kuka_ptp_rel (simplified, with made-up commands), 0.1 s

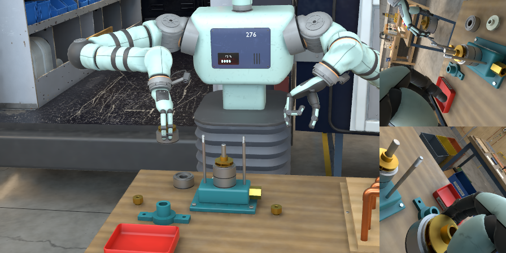R joints 65 66 -59 126 78 -87 88, 456 -160 178, 0 -1 -100, 97 26 0, 53, tips 13 7 105, 18 73 105, 3 73 105. L joints 52 52 -23 97 116 -92 -34, 534 190 237, 42 -3 -91, 8 100 0, 26, tips 13 -13 104, 13 -65 105, 5 -37 62. Torso joints 301. Base. Camera 1831 192 673, -93 -19 -32, -19 98 -4

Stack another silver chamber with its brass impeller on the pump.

R: PTP_REL {A1 3.69, A2 -2.44, A3 -0.29, A4 -1.88, A5 3.05, A6 -2.61, A7 1.61}
R: GRIP(38.6)
L: GRIP(25.8)
